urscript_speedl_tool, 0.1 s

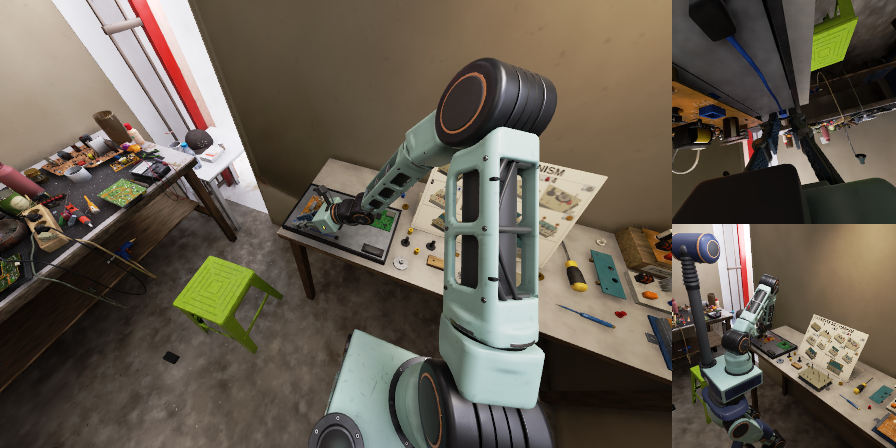R -125 620 475, -72 62 33, -42 -1 -91, 20. Base. Camera 1463, 0 80 60, 100 0 0

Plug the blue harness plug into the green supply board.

speedl(in_tool([0.000, 0.000, 0.000, 0.00, 0.00, 0.00]), a=5)
rq_move(255)
set_base([0.000, 0.000, 0.00])
